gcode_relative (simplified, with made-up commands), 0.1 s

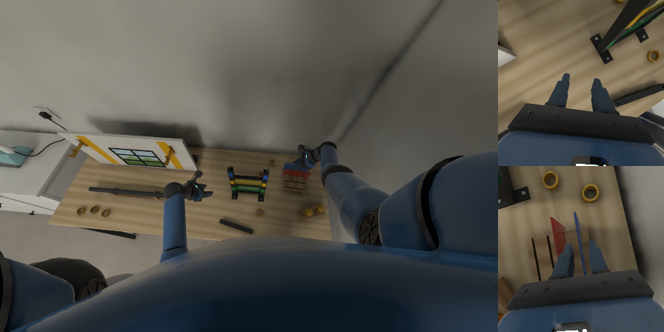R 539 -359 79, 16 45 -88, 94 -33 0, 30. L 450 146 131, 29 -41 -87, -82 -57 0, 42. Base. Camera 94 -11 989, 47 -8 -88, -16 -99 0

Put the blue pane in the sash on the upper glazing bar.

T1 G91 G1 X0.0 Y0.0 Z0.0 A0.0 B0.0 C0.0 S0.0
